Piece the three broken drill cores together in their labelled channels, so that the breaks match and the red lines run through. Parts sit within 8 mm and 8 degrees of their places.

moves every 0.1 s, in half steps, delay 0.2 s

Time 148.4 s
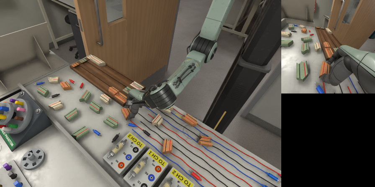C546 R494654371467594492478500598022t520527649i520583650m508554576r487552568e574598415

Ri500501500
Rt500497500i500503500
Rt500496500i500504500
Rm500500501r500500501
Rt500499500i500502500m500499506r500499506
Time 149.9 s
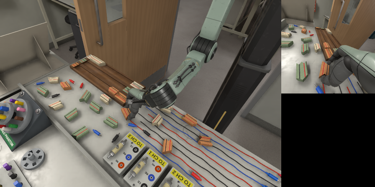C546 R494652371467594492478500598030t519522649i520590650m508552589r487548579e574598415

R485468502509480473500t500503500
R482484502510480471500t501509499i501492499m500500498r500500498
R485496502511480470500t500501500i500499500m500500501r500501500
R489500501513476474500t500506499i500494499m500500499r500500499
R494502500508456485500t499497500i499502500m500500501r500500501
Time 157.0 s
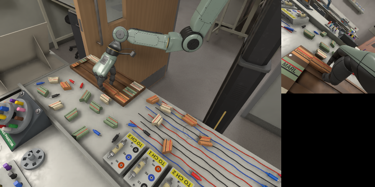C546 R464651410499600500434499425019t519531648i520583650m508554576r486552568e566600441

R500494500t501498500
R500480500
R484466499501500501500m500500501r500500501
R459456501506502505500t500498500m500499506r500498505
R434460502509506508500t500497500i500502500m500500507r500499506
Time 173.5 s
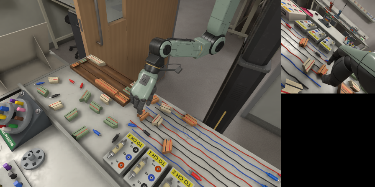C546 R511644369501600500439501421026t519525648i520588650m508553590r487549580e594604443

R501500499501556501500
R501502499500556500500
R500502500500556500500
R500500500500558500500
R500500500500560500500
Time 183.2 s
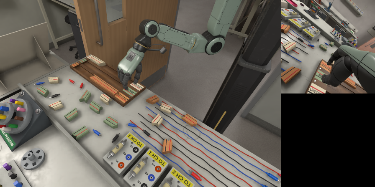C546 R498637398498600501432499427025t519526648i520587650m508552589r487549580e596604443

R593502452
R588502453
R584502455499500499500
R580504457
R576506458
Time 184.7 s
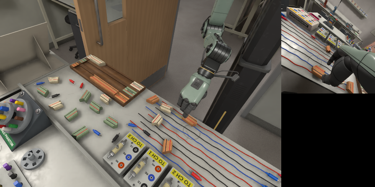C546 R561643363500600500430500429025t519526648i520587650m508552589r487549580e602600470

hold
hold
R503516497
R506532497
R505538494
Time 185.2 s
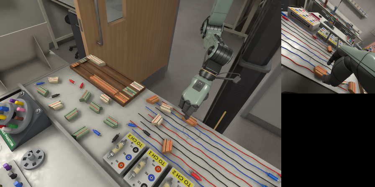C546 R562645363500600500430500429025t519526648i520587650m508552589r487549580e601600469

R505536494t500501501
R504528496t500504501i500497501
R504516498
R501506499t500505500i500496500
Rt500506500i500494500
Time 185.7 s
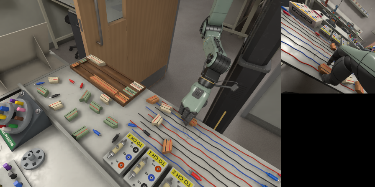C546 R563654361500600500430500429022t519528649i520586650m508552589r487549580e600600470

Ri500494500
Rt500503499i500497499
Rt501509497i501491497m500500498r500500498
R501490501t501515496i502486496m500500496r500500496
R500478500t502517496i503484496
R500460500m500500496r500500496
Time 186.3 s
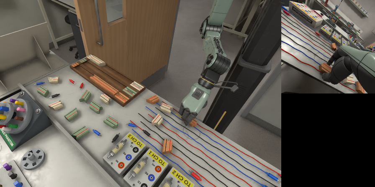C546 R563654361500600500430500429017t519531649i520582650m508552589r487549579e600600470

R500446500i502484496m500500496r500500497
R500454500m500500496r500500497
R500472500m500500496r500501497
R500488500
Rm500500496r500501497
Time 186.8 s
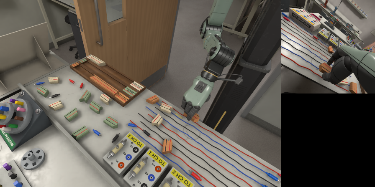C546 R563644361500600500430500429015t519533649i520581650m509553582r487549573e600600469

hold
Rm500501498r500501497
hold
B505500500
B515500500
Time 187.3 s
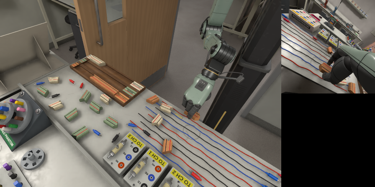C546 R563642361500600500430500429015t519533649i520581650m509553577r487550569e600601468

B526500501
B535500501
B543500501
Rm500501499r500501499 B549500501
B554500501
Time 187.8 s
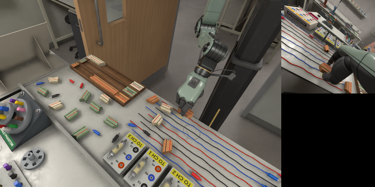C546 R555642366499600500430500429016t519533649i520581650m509554576r487551568e591601473

B557500501
B558500501
B557500501
B554500501
B549500501
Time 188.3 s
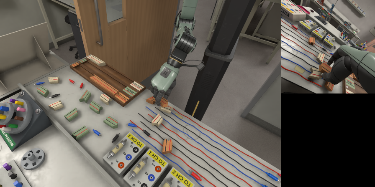C546 R528642381500600500430500429016t519533649i520581650m508555576r487552567e565601488

B543500501
B535500501
B526500501
B516500500
hold
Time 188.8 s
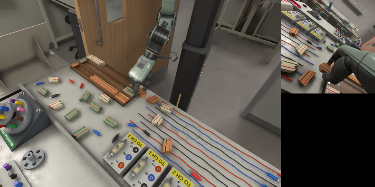C546 R506643393500600500430500428016t519533649i520581650m508555576r487552567e542601500

hold
hold
hold
hold
hold
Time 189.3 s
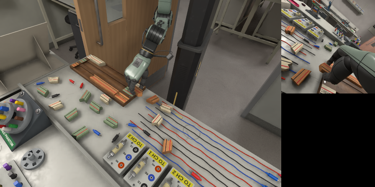C546 R503642395500600500430500428016t519533649i520581650m508555576r487552567e539601502

hold
hold
R489500506
R471500517
R452498529500498500500
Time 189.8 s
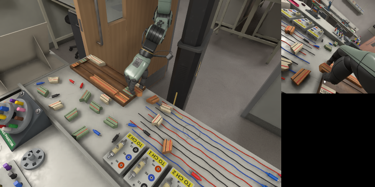C546 R503642395500600500430500428016t519533649i520581650m508555576r487552567e539601502

R439498537
R435500538
R432500539
R431500540501498501500
R431500540
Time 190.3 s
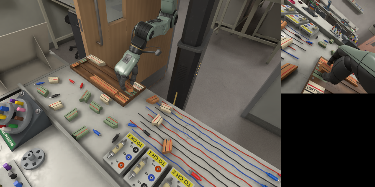C546 R489643403500600500431500428016t519533649i520581650m508555576r487552567e547600502

R431500540499498501500
R427500542
R426500543501498501500
R424500545
R417500546
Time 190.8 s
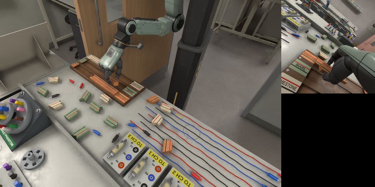C546 R470643414500600499432500426016t519533649i520581650m508555576r487552567e553601493

R413502551501498501500
R413502551
R420502546
R435502538500498500500
R452504529
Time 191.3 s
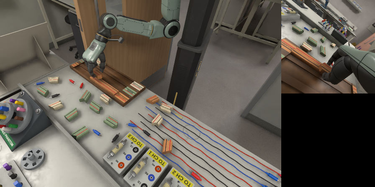C546 R447643428500600500434500425016t519533649i520581650m508555576r487552567e543603480

R471504517501500501500
R489502506
hold
hold
R501508501503500503500
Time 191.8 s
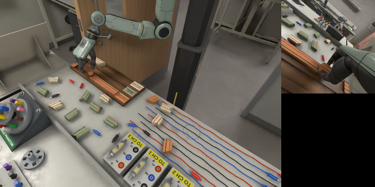C546 R436644434500600500435500424016t519533649i520581650m508555576r487552567e534604477

R500518503504500504500
R499522501
R500524500
R503520500
R504512498
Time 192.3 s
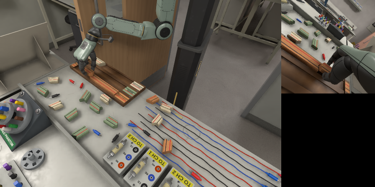C546 R436647435498600502434500424016t519533649i520581650m508555576r487552567e536604477

R504506496
R504504496t501512497i502488497
R504502498t500504499i500496499
R503502500t500499500i500501500
hold
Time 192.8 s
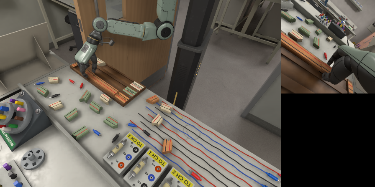C546 R436651434498600502434500424016t519532649i520581650m508555576r487552567e537604478

Rt500499500
Ri500501500
Rt500497500i499503500
Ri500504500
hold
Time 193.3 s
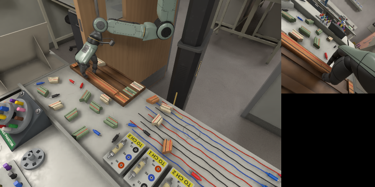C546 R437651434498600502434500424020t519530649i520583650m508555576r487552567e537604478

Rt500498500i500501500m500499505r500498504
Ri500499500m500499507r500497507
R500490500m500500507r500498509
R499474499m499500507r500499507
R502462480500492500500m499499506r500500505
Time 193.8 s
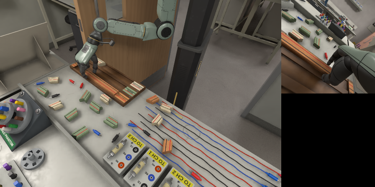C546 R437651434498600502434500424024t519527649i520587650m509553580r487550571e537604478

R505458453500480503500t501499500i500501500m500500503
R507466433500470503500m500500502r500500502
R508476423501464501500t500499500m500500502
R509486422501464501500t500499500
R508490423500464503500
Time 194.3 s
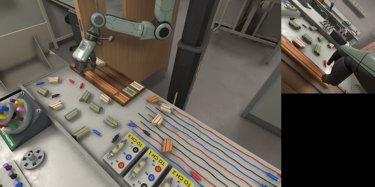C546 R437642425496600502445500416025t520526649i520587650m508553587r487549579e532604476

R509492422500464503500m500500501
R509492422500464503500
R509496422500462503500
R508498420499462504500
R508498420499464504500
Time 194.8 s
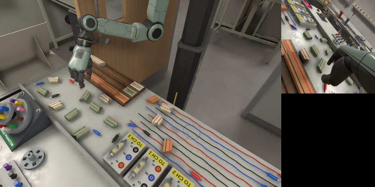C546 R440639403493600502477501403025t520525649i520587650m508552589r487549580e520603470

R508498423499464501500
R508498423499464501500
R508500423497464503500
R508502423497464503500
R509502425497464503500
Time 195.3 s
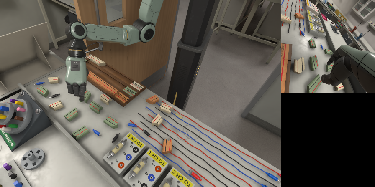C546 R442639381489599500513501401025t520525649i520587650m508552589r487549580e508599459

R509502425497464503500
R508504423497464503500
R508508423496466504500
R508510426496466504500
R507512436497470503500
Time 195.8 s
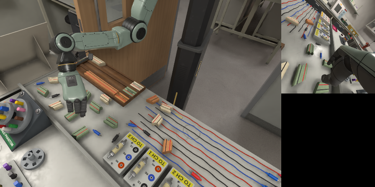C546 R444640360487599494546501411025t520525649i520587650m508552589r487549580e496591444

R505514450497476503500
R503514470497484500500
R501508487
R500504497499498501500
hold
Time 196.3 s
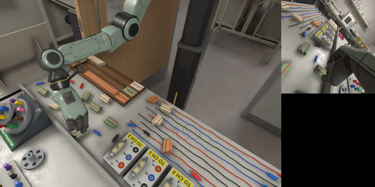C546 R445644344487599489567501426025t520525649i520587650m508552589r487549580e488581431

hold
R500500500
hold
R500512500
R501528501
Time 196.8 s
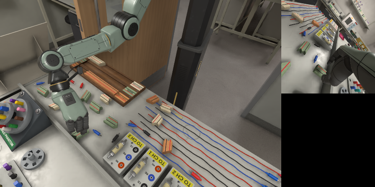C546 R445644343487598488568501427025t520525649i520587650m508552589r487549580e488581430

R501536501499500499500
R501538501t500501500
R500530500500500500500t500505500i500496500
R500518500
R500508500t500505500i500496500
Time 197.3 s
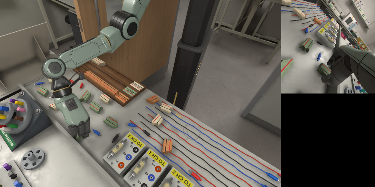C546 R446653343488599488568500427025t520526649i520587650m508552589r487549580e487580430

Rt500504500i500495500
Rt500504500
Rt500501500i500498500
Rt500507498i501493498m500500498r500500498
R500490500t501514496i502487496m500500496r500500496
R500474500t501516496i502484496
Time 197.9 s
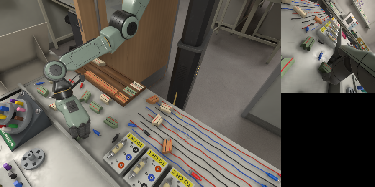C546 R446654343487598488568500427018t520531649i520583650m508552589r487549580e487579429

R501446501m500500496r500500496
R502422504500502500500t501516496m500500496r500500497
R508432518500510500500m500500496r500500497
R519460536501522499500m500500496r500501497
R526482548501528499500
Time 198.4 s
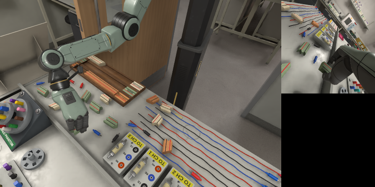C546 R446641344487598488567500426016t519532648i520581650m508553583r487549574e489581431

R528488555500532500500m500500496r500501497
R530492559500534500500
R530494559501536499500m500501497r500501497
R531496558501536499500
R531498558500536500500
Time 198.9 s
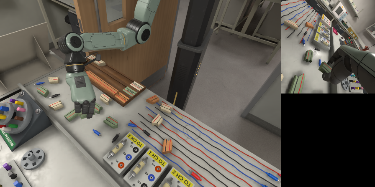C546 R453636358484598492542500409016t519532648i520581650m508553577r487550569e502594446

R530500559500536500500
R530500559501534501500
R530500559501534501500
R530502557501536499500
R530502557501536499500
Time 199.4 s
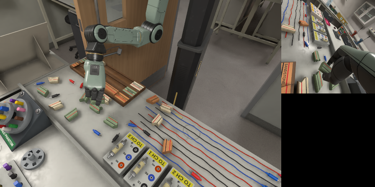C546 R461636375483598498509500400016t519532648i520581650m508554576r487551568e520602463

R528502558501534501500
R530504559501534501500
R530506559500536500500
R530508559500536500500
R531508558501534501500
